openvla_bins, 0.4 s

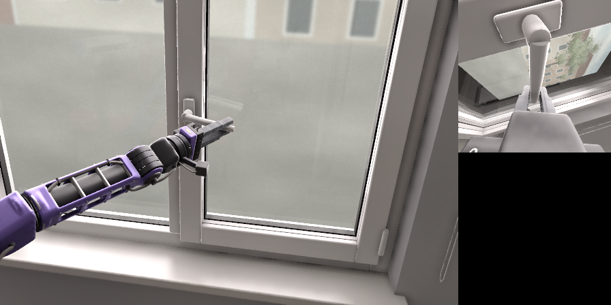R -6 -63 991, 70 -37 61, 20 -72 -66, 17. Camera 1748, 4 -91 -41

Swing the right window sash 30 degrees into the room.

127 112 121 123 143 92 0
